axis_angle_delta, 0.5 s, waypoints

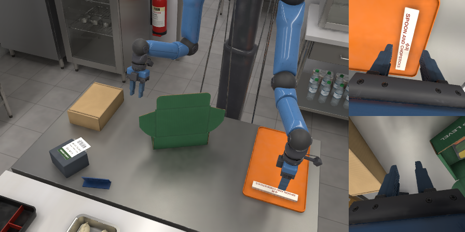R 424 -322 151, 26 2 -96, -7 100 0, 34. L 557 417 91, 0 0 -100, 100 10 0, 56. Base. Camera 1480 376 1111, -68 -32 -66, -45 89 3

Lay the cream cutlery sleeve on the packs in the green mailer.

right position: 0.0 0.0 0.0
left position: -0.3 -1.9 -6.7; rotation: 0.27 -0.19 -0.94 1.2
base: 0.0 0.0 0.0
